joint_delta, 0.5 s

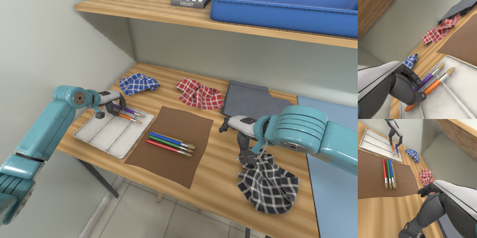R joints 64 44 -67 128 42 -77 49, 450 -110 902, 0 0 -100, 88 47 0, 96, tips 15 -12 123, 21 106 124, 4 106 125. L joints 32 35 -10 88 44 -60 -10, 599 337 827, 15 -4 -99, -95 28 -15, 21, tips 15 -29 124, 21 -65 125, 4 -65 126. Torso joints 271. Base. Head 9 49. Camera 160 12 1323, 65 10 -75, 15 -99 0

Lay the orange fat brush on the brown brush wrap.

Rt500500500i500500500m500500500 L495494497489496515494501t500500500i500500500m500500500 B500500500
